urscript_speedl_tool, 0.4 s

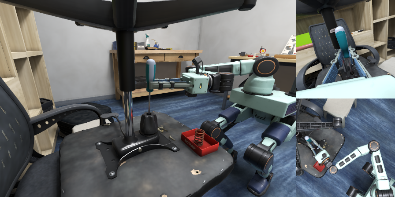R 21 115 483, -98 -1 -20, -20 -1 98, 21. Base. Camera 886, 0 33 94, 100 0 0

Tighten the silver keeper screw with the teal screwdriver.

speedl(in_tool([0.007, -0.007, -0.001, -0.52, 0.00, 0.00]), a=5)
rq_move(255)
set_base([0.000, 0.000, 0.000])
